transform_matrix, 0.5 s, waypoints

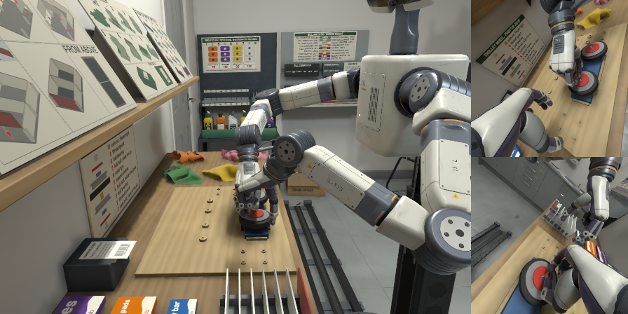R 477 67 84, 0 0 -100, 4 100 0, 3, tips 18 33 107, 19 57 108, 6 44 66, -10 42 59, -21 40 53. L 479 212 136, 0 0 -100, -77 64 0, 64, tips 15 -7 125, 24 -86 126, 6 -87 126, -10 -40 66, -21 -39 59. Base. Camera 550 966 522, -2 -96 -29, -100 3 -2
right matrix: -0.999 0.040 -0.001 0.477 0.040 0.999 -0.005 0.067 0.001 -0.005 -1.000 0.084; gripper: 0.003; thumb: 0.018 0.033 0.107; index: 0.019 0.057 0.108; middle: 0.006 0.044 0.066; ring: -0.010 0.042 0.059; little: -0.021 0.040 0.053
left matrix: -0.639 -0.770 -0.001 0.479 -0.770 0.639 0.000 0.212 0.000 0.001 -1.000 0.136; gripper: 0.064; thumb: 0.015 -0.007 0.125; index: 0.024 -0.086 0.126; middle: 0.006 -0.087 0.126; ring: -0.010 -0.040 0.066; little: -0.021 -0.039 0.059
base: 0.000 0.000 0.000

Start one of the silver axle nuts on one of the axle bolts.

right matrix: -0.999 0.039 0.000 0.477 0.039 0.999 -0.005 0.068 0.000 -0.005 -1.000 0.073; gripper: 0.000; thumb: 0.017 0.034 0.106; index: 0.019 0.053 0.106; ring: -0.010 0.042 0.058
